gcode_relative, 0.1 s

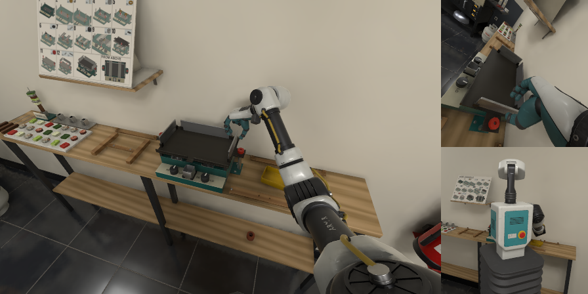R 594 -390 195, 12 2 -99, 84 53 12, 35, tips 14 22 125, 23 72 125, 6 72 125, -10 40 66, -22 39 60. Base. Head -28 40. Camera 74 -45 662, 67 -36 -65, -47 -88 0

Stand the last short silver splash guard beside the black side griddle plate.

G91 G1 X-1.5 Y-1.2 Z2.5 A0.1 B0.5 C-3.9 S36.2
